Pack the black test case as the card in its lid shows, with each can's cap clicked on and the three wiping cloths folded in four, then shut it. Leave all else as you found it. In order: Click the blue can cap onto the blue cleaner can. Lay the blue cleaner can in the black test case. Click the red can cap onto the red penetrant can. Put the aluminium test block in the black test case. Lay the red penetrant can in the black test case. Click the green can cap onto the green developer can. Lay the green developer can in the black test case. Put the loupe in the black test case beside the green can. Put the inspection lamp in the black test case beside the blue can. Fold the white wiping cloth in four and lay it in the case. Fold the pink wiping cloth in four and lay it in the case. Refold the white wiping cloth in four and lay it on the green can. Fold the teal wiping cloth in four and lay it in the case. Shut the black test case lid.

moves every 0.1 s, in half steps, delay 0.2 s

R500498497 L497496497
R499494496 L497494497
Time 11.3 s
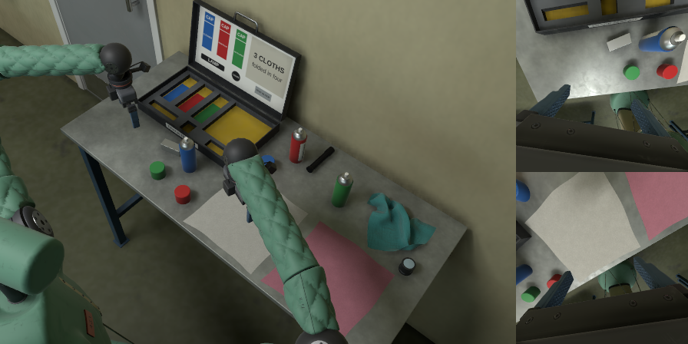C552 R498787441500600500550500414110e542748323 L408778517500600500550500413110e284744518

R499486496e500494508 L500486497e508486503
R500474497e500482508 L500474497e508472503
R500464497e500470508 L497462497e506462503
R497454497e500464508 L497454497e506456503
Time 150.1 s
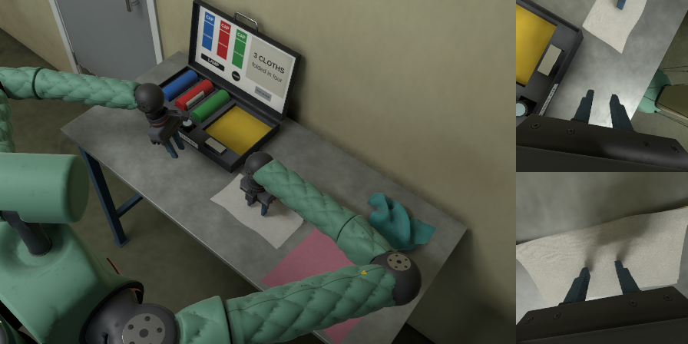C552 R511828464500600500578500437046e584745364 L447799496532594486459500409030e305753519

hold
hold
R500502497501502501497
R500502497501502501496
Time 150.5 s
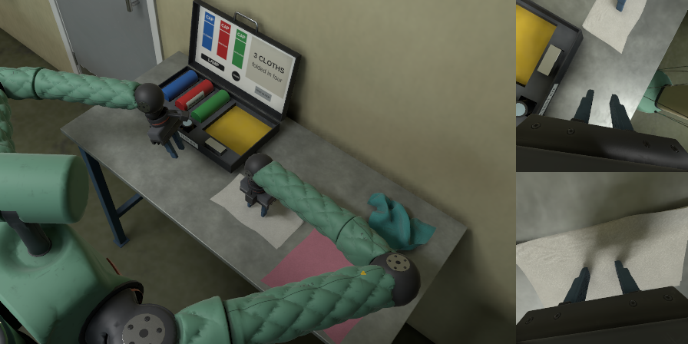C552 R511829464500600500578500437046e584745365 L447799496532594486459500409030e305753519

R500502497500500500497
hold
R500502497500500500497
R500502497
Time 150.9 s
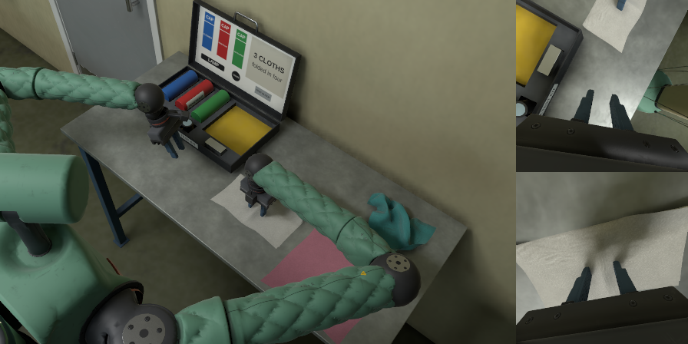C552 R511829464500600500577500437040e584745365 L447799496532594486459500409030e305753519

R500502497501500501497
hold
R500502497500500500497
hold
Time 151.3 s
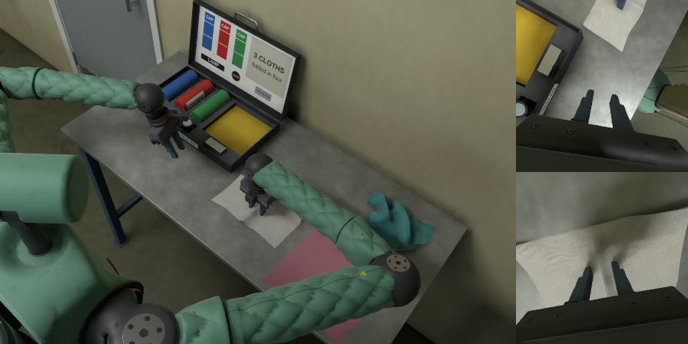C552 R512829464500600500577500437035e584746364 L447799496532594486459500409030e305753519

R500502497500500500497
R500502497
R500502497501500501497
hold
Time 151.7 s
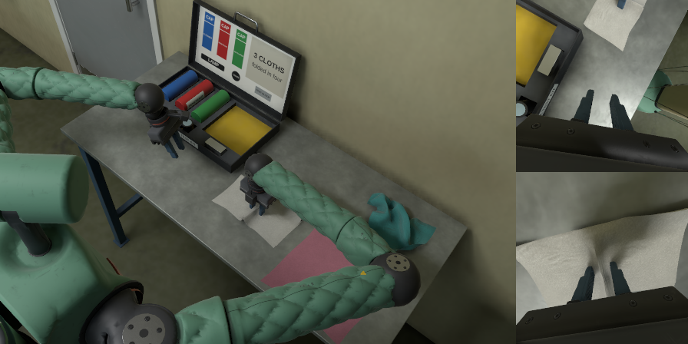C552 R511829464500600500577500437029e584745364 L447799496532594486459500409030e305753519

R500502497500500500497
hold
R500502497500500500497
hold
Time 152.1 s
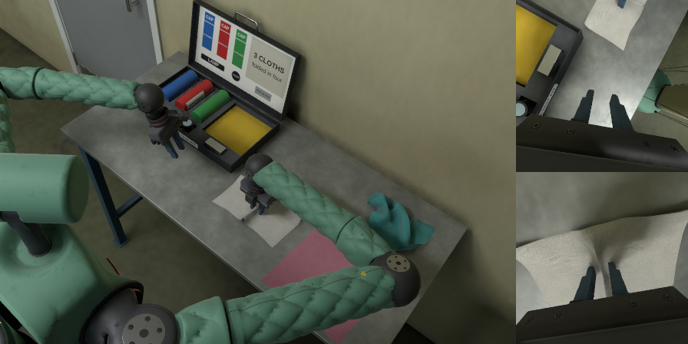C552 R512829464500600500577500437024e584746364 L447799496532594486459500409030e305753519

R500502497500500500497
hold
R500502497500500500497
hold
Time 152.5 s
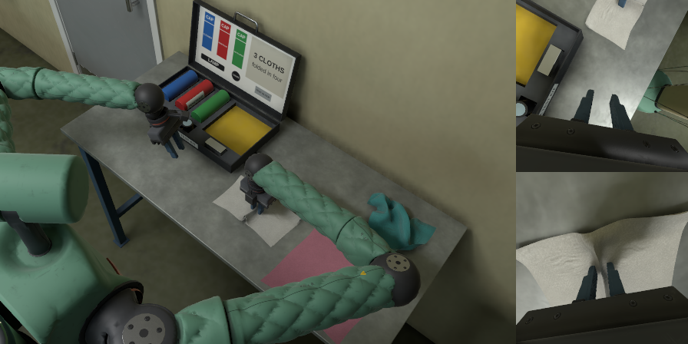C552 R511829464500600500577500437019e584746365 L447799496532594486459500409030e305753519

R500502497501500501497
hold
R500502497500500500497
hold
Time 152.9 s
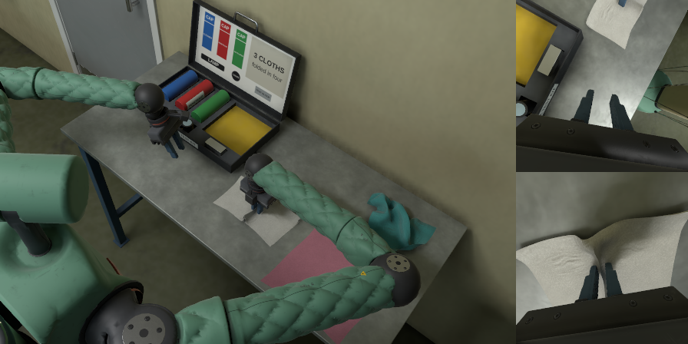C552 R512829464500600500577500436014e584746364 L447799496532594486459500409030e305753519

R500502497500500500497
hold
R500502497500500500497
hold
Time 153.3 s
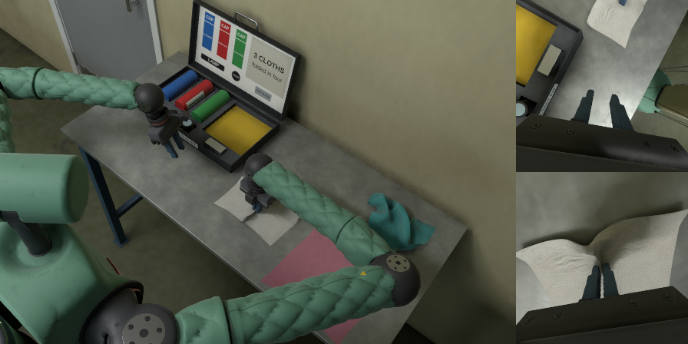C552 R511829464500600500577500436007e584746364 L447799496532594486459500409030e305753519

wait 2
R500494497
R502486496
R502472496
R500460497
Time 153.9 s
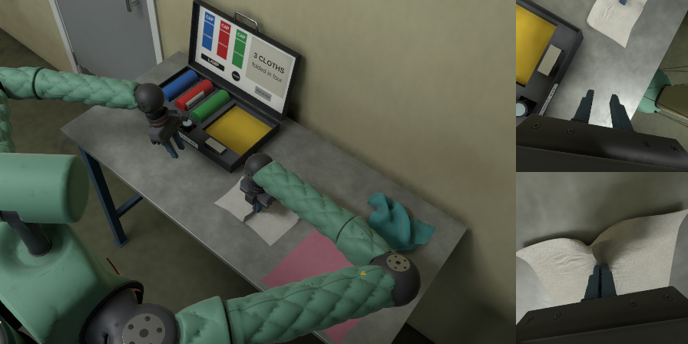C552 R512828464500600500577500436002e584745364 L447799496531594486459500409030e305753519

R500450497e501478501
R500448497e501474501
R500446500e500474506
R500444500e500476506 Le507502504
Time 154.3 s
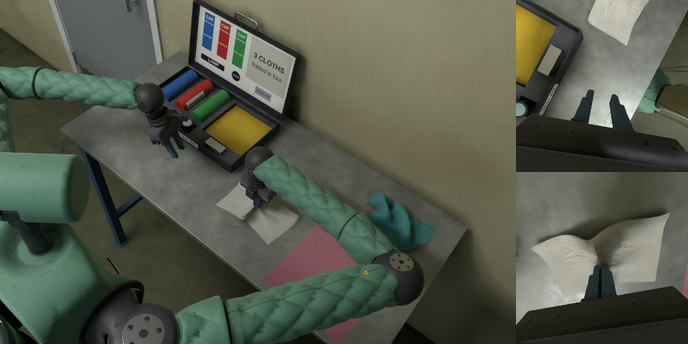C552 R512819464500600500577500436002e585740363 L447799496532594486459500409030e305752519

R501444501e500482503
R503442506e500476506
R503450506e497480508 Le508508503
R503446509e495478513
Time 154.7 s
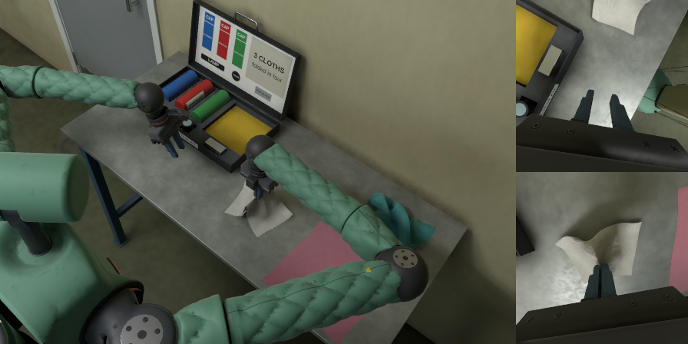C552 R512808465500600500577500436002e585734363 L447799496532594486459500409030e305751519

R502444511e495480513
R501450510e495482513
R503454509e494486514
R503456509e494484514
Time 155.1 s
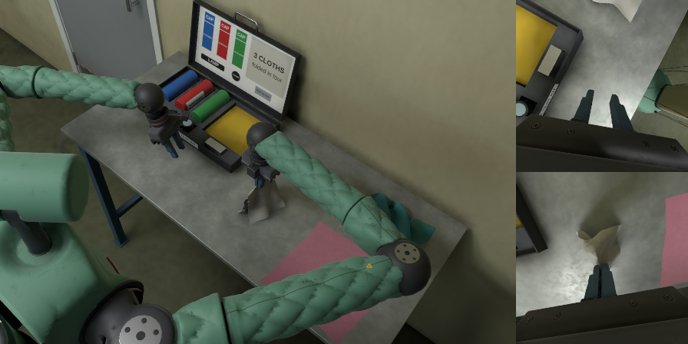C552 R512797467500600500577500436002e585729364 L447799496531594486459500409030e305752519

R501468504e497488508
R501478501
R501486501
hold
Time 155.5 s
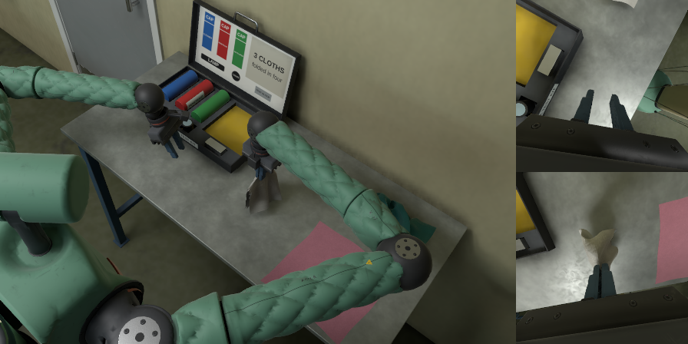C552 R513790469500600500577500436002e584725365 L447799496532594486459500409030e305752519

R500498497
hold
hold
hold
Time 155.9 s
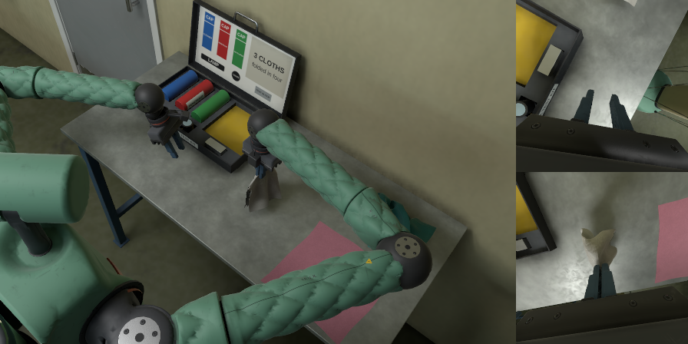C552 R513790469500600500577500436002e584725365 L447799496532594486459500409030e305752519

hold
hold
hold
hold
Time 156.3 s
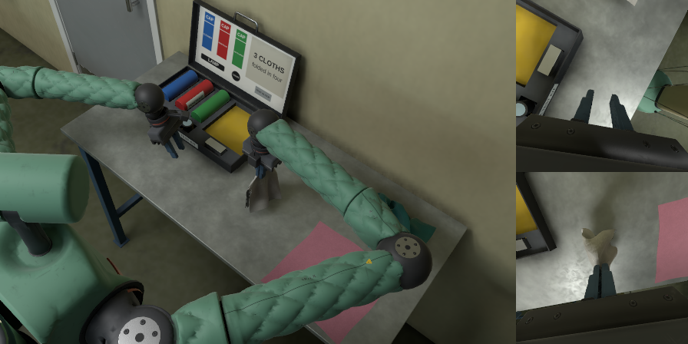C552 R513790469500600500577500436002e584725365 L447799496532594486459500409030e305752519

hold
hold
R503498503
R505498511
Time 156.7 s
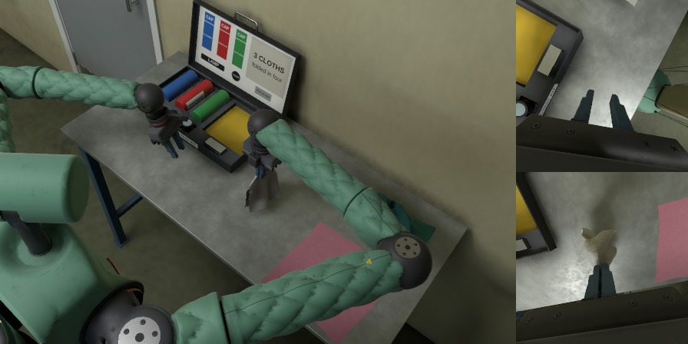C552 R513790469500600500577500436002e584725365 L447799496532594486459500409030e305752519

R508496523
R510496531
R514496539
R516498543
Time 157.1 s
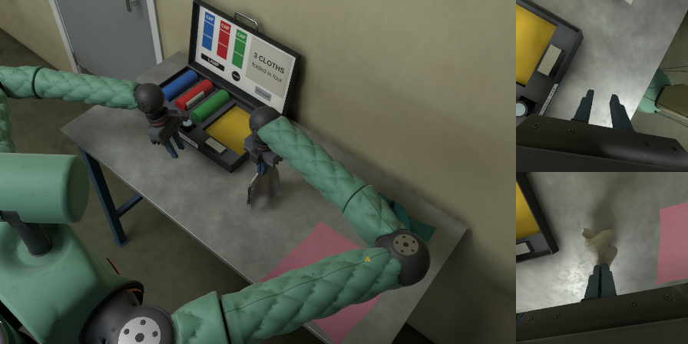C552 R514790474500600500577500436002e583725368 L447799496532594486459500409030e305752519

R517496544
R517496544
R516496546503498500500e483502538
R516498546
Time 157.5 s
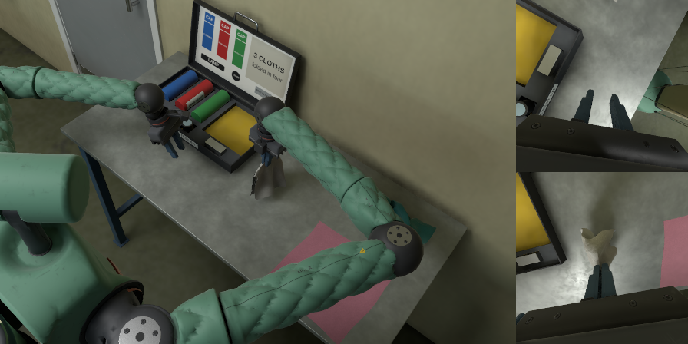C552 R518790484500600500577500436002e581726374 L447799496531594486459500409030e305752519

R516496546
R517496544500500500500
R518496546
R516498546
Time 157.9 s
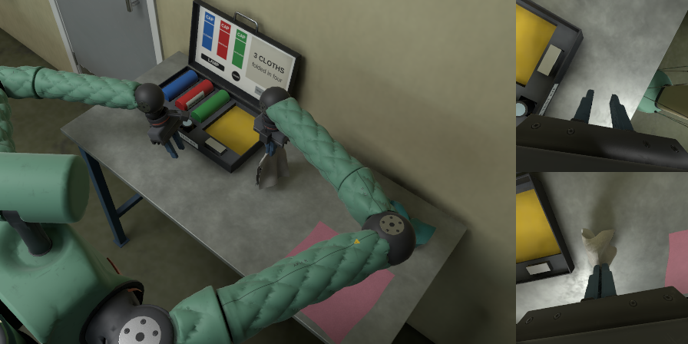C552 R521790494500600500578500437002e578726381 L447799496532594486459500409030e305752519

R516498546
R516496546e478506540
R517496544e476504542
R514496544e473504544
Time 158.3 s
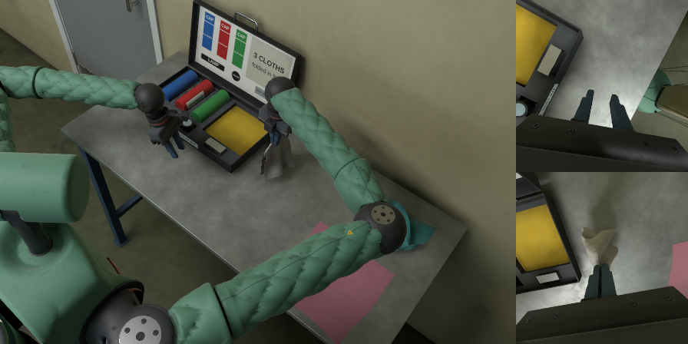C552 R525790505500600500578500437002e574727387 L447799496531594486459500409030e305752519

R510498546
R503496547
R493496548
R483498543
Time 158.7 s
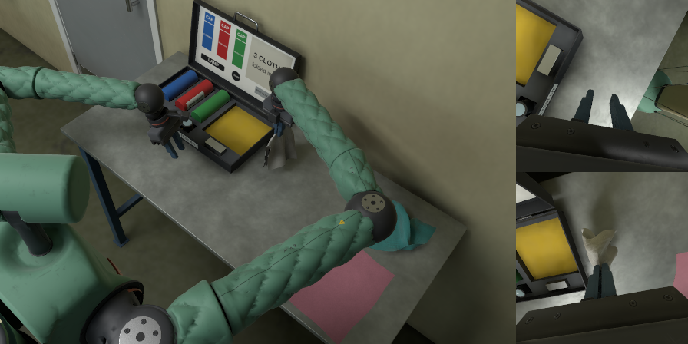C552 R527790515500600500578500437002e570727395 L447799496531594486459500409030e305752519

R473498539
R468498533
R464498531e463506546
R461498529e462506547
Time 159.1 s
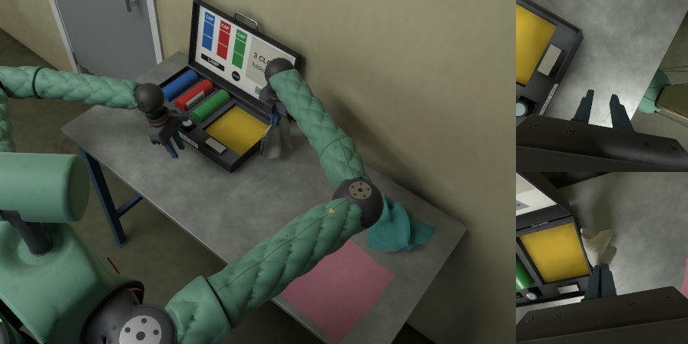C552 R522790524500600500578500437002e564728403 L447799496531594486459500409030e305752519

R461498529e460504546
R461500529
R461500529
R461504526
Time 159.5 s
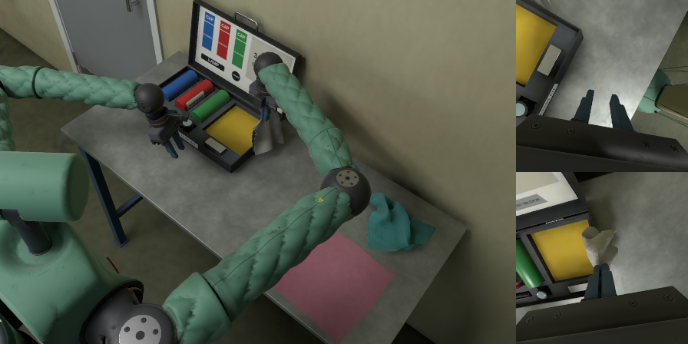C552 R514790531500600500578500437002e557727411 L447799496531594486459500409030e305752519

R464510526500500497500
R465514524497500494500
R467522523495500494500
R470528520493500493500
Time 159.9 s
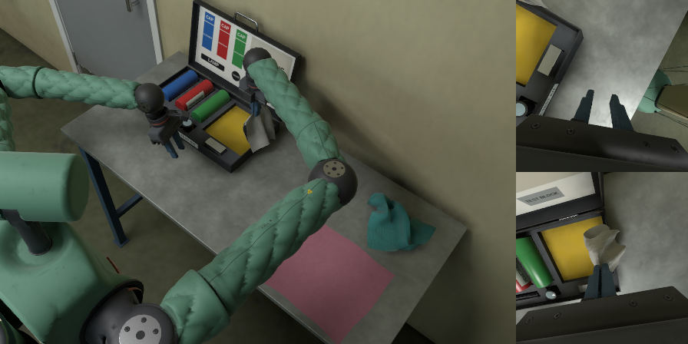C552 R506793537502600499578498437002e550729419 L447799496531594486459500409030e305752519

R474532519495500491500
R475530518495500491500e445516544
R473532518495500491500e441516545
R473530518495500491500
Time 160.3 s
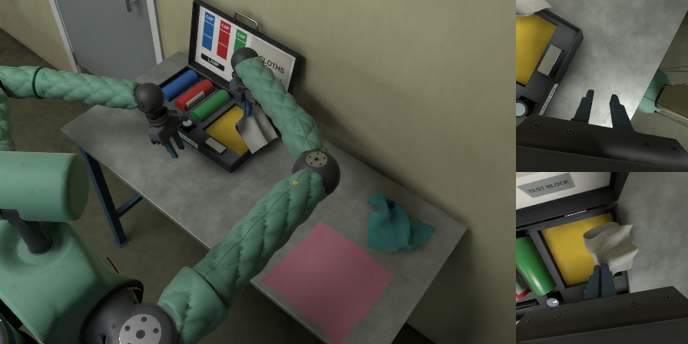C552 R500800542507600494577491437002e541731426 L447799497531594486459500409030e305752519

R473532518493500490500
R474530519492500491500
R473532518492498491500
R475530518495500491500
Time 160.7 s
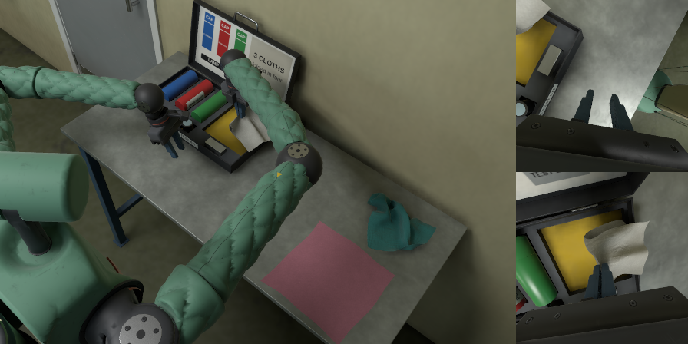C552 R494807547513598488576482438002e531734434 L447799496532594486459500409030e305752519

R474530516495500491500
R474530516495500491500
R473530518495500491500
R474530519495500491500
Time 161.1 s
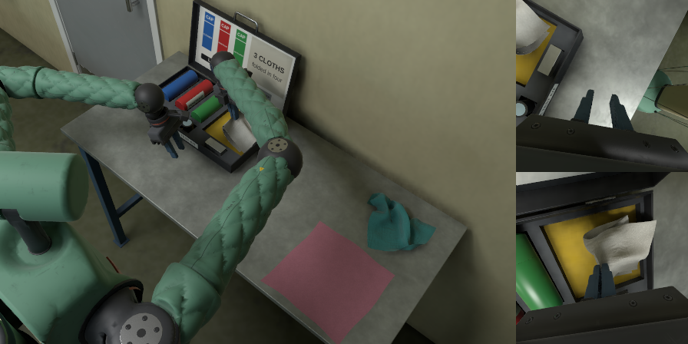C552 R489815551519597484575475439002e519738441 L447799496531594486459500409030e306752519

R475526518495500491500e411530534
R478524512496500493500e418526530
R483516508497500494500
R490510504
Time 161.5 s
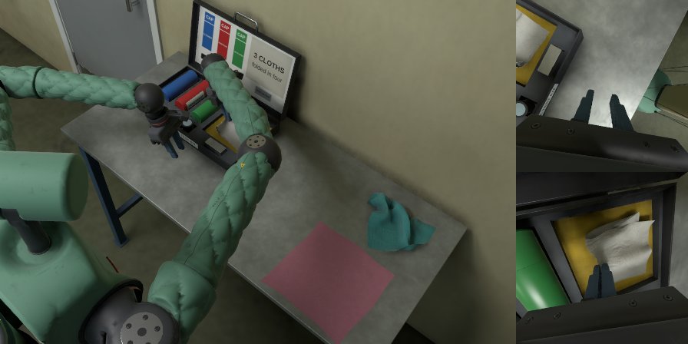C552 R484821555525595480573468440002e507742446 L447799497532594486459500409030e306752519

R496502501499498499500
hold
hold
hold
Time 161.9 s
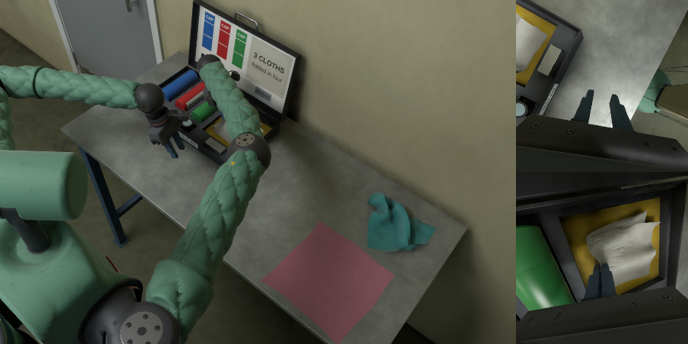C552 R482823557526594478573466441002e503743448 L447799496531594486459500409030e306752519

R499496496501500499524
hold
hold
hold
hold
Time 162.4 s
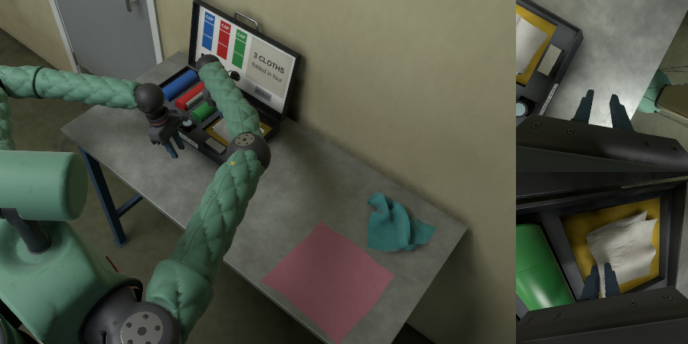C552 R482823557527594479573466441027e503743448 L447799496532594486459500409030e306752519

hold
R500494497
R499488499
R494476500
R490462504
R489452505
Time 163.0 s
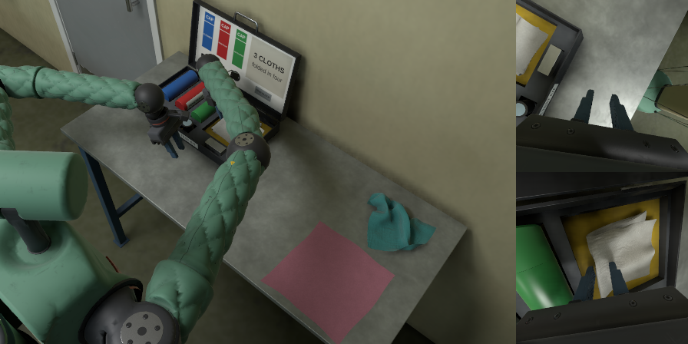C552 R482821557527594479573466441026e502742448 L447799496532594486459500409030e306752519

R486448505
R487458504
R493476501
hold
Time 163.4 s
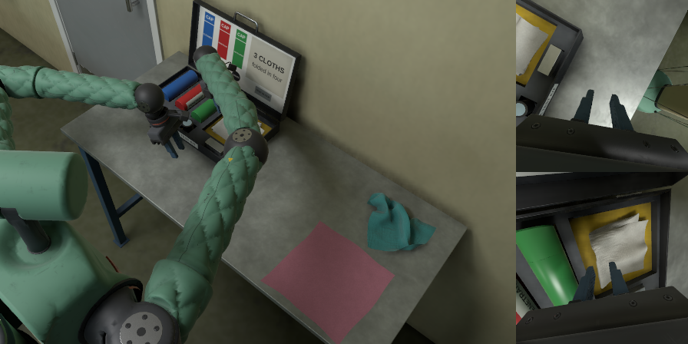C552 R479812559527594479573466441026e500738449 L447799496532594486459500409030e306752519

hold
hold
R503490494503498506506 L501496499501498501503
R505482490505496509500 L503496500501496501500
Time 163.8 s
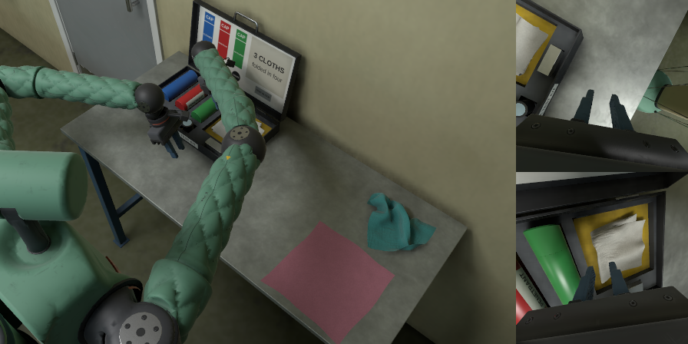C552 R479811559527594479573466441026e499738449 L447799496531594486459500409030e306752519

R509472486510492513500e530494491 L506498503501492504500
R508466485512490519500e544490483 L507498507501490507500
R512458483515488524500 L510496510501488507500
R512458481518486527500 L510496510501486507500
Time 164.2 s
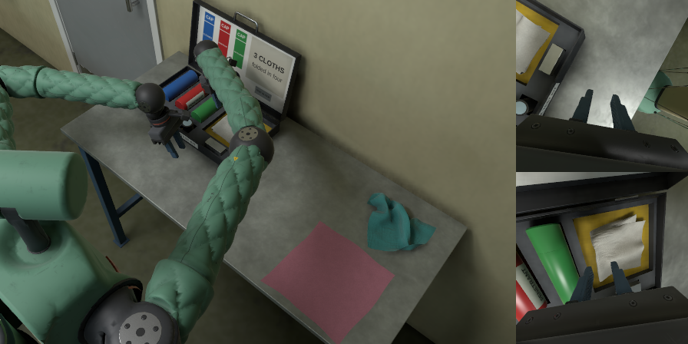C552 R480807558521597485578474443032e511734445 L448799497530595487463499407033e308752520

R516458476518484527500 L508498512501484510500
R521464472513480523500 L508498512501484510500
R524474470508474514500 L508498512501486510500
R526480470503468506500 L507498513503486509500
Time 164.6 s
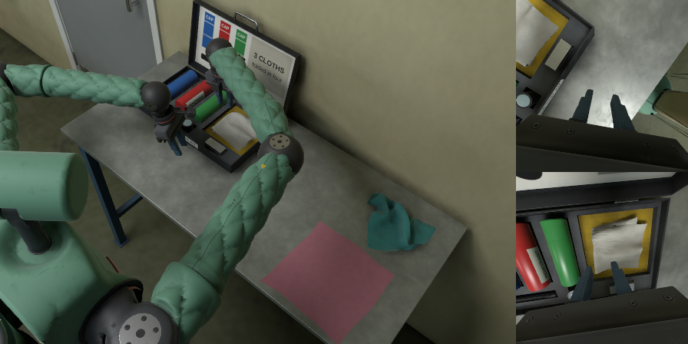C552 R483799554503600498587496450032e529733435 L450799500525596491473498404033e313752522

R531486466500464500500e523498484 L508498512503484509500
R536490463500464500500 L510496510503484509500
R538490461500464500500 L510496510501486510500
R539492460500464500500 L511496512501486510500
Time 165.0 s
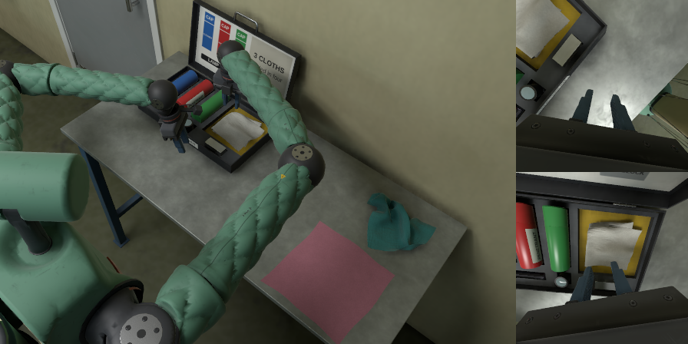C552 R489796548500600500596500472032e538731429 L452799503520598494484498401033e318752524

R538494461500464500500 L510498510501486510500
R538494461500464500500 L508498512503484509500
R535494461500466500500e523506481 L508496512501484507500
R538494461500466500500e525500477 L510496510501486507500
